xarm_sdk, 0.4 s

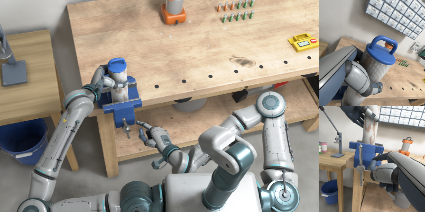R 349 184 935, 28 60 -75, 92 5 38, 0, tips 33 79 94, 29 110 116, 6 29 75, -8 26 70, -19 29 66. L 517 250 1102, 32 -85 -43, -94 -35 0, 49, tips 16 -14 122, 21 -81 123, 4 -75 123, -13 -78 119, -28 -77 107. Camera -245 218 2124, 53 -8 -85, -5 -100 6
right.set_servo_cartesian([349.3, 183.9, 935.1, 153.1, -32.6, 108.7])
right.set_gripper_position(0)
right.move_thumb(33.1, 78.8, 94.4)
right.move_index(29.2, 110.2, 116.0)
right.move_middle(5.7, 28.8, 75.0)
right.move_ring(-8.4, 26.0, 70.1)
right.move_little(-19.3, 29.1, 65.5)
left.set_servo_cartesian([516.6, 250.4, 1102.0, -179.3, -64.8, -70.1])
left.set_gripper_position(446)
left.move_thumb(16.3, -14.0, 122.2)
left.move_index(21.1, -80.7, 123.1)
left.move_middle(4.2, -75.1, 122.9)
left.move_ring(-12.6, -78.3, 119.5)
left.move_little(-27.7, -76.8, 107.3)

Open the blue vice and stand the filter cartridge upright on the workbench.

right.set_servo_cartesian([356.7, 206.3, 942.6, 153.1, -32.6, 108.7])
right.move_thumb(33.1, 78.0, 94.5)
right.move_index(29.3, 110.0, 116.1)
right.move_middle(5.7, 28.6, 74.2)
right.move_ring(-8.4, 26.0, 68.4)
right.move_little(-18.2, 28.8, 64.2)
left.set_servo_cartesian([516.9, 250.5, 1101.6, -179.4, -64.8, -70.0])
left.set_gripper_position(280)
left.move_thumb(14.3, -31.6, 118.1)
left.move_index(21.0, -73.3, 122.7)
left.move_middle(4.2, -67.1, 120.9)
left.move_ring(-11.7, -73.7, 118.5)
left.move_little(-27.2, -74.1, 107.7)
